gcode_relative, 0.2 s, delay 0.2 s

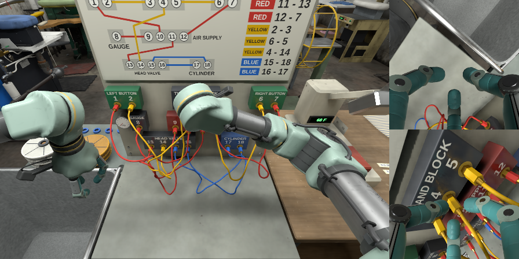R 614 -3 1197, 83 0 -55, -55 2 -83, 24, tips 0 -16 144, 18 12 146, -19 10 146. L 402 286 1098, 4 13 -99, 34 93 13, 27, tips 0 21 147, 19 -11 146, -19 -11 147. Base. Head 0 40. Camera 111 2 1535, 76 0 -65, 0 -100 0

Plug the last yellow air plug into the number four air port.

T1 G91 G1 X-40.2 Y-43.4 Z-4.9 A5.8 B8.0 C-7.4 S57.9
T1 M100 (thumb) 0.0 -11.4 0.1
T1 M100 (index) 9.9 5.7 0.0
T1 M100 (middle) -10.1 6.3 -0.4
T2 G91 G1 X0.5 Y0.1 Z-0.3 A0.0 B0.0 C0.0 S27.9
